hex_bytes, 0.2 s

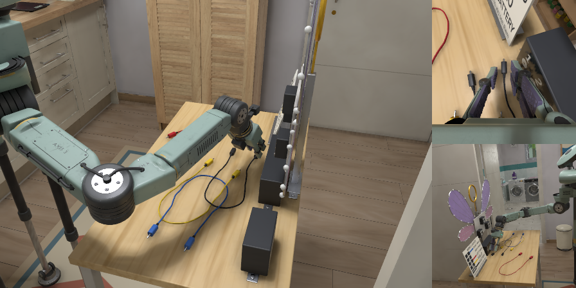R 124 628 926, 34 79 50, 83 0 -56, 26. Base. Camera 675, 0 55 83, 100 -1 0

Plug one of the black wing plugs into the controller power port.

80D81580B8147FF7E5C7D800800800
